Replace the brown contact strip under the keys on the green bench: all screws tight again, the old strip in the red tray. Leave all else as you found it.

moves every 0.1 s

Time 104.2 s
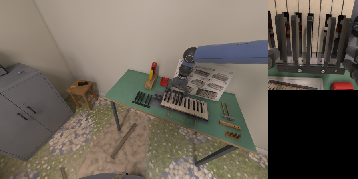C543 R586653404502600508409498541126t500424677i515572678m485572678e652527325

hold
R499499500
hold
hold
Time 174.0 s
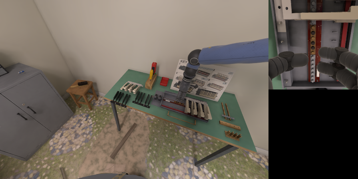C543 R595657394501600500456500410016t500480658i515518660m485518660e654520322

R511517495501495501500
R506517497
R502511499500499500500
hold
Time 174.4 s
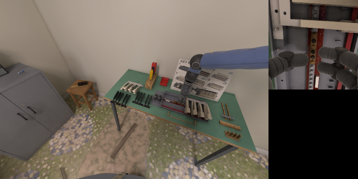C543 R597663393500600500460500408016t500480658i515518660m485518660e658527320

hold
hold
R499508500
R499517500
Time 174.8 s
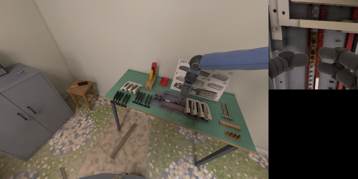C543 R597665393500600500460500408016t500480658i515518660m485518660e658528320

R499521500
R499519500
R499515500
R499509500
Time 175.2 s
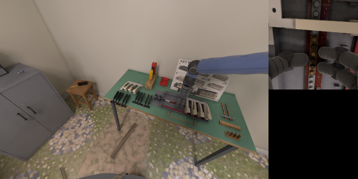C543 R597673393500600500460500408016t500480658i515518660m485518660e657533322

R499504500
hold
R499500500
hold
Rt500504500i500496500m500496500
Rt500505500m500495500
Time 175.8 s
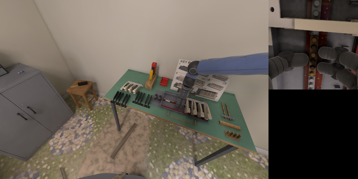C543 R597673393500600500460500408014t500481658i515518660m485517660e657534322

Ri500495500m500495500
Rt500504500i500495500m500495500
Rt500499500i500495500m500499500
Rt500500499i500500499m500499499
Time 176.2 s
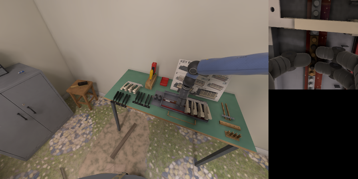C543 R597673393500600500460500408007t500484659i515513661m485513661e657534322

Rt500502498i500499498m500498498
Rt500505497i500498498m500497498
R499499500t500504498
R499494499t500505498i500497499
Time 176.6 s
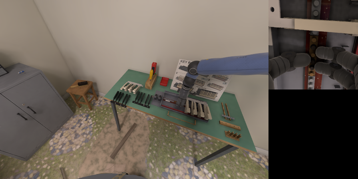C543 R597673393500600500460500408007t500484658i515513660m485513660e657534322

R499487500m500496499
R499481500e505489492
R499478500i500496498m500495498e505486491
R499485500
